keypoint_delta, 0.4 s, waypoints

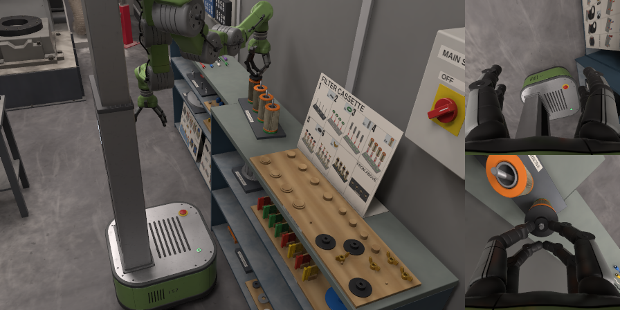R 131 711 1678, 0 100 0, -92 0 40, 19, tips 19 -18 147, 18 16 146, -18 6 143, -18 -7 143. L -374 1015 1741, 0 100 0, 100 0 0, 126, tips 18 74 147, 18 -74 147, -18 -74 147, -18 74 147. Base. Camera 1622, 2 57 82, 100 -3 0

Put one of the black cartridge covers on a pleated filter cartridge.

R500508500486501506513501494t500507497i500490496m500498499r500502499 L500500500 B500500500
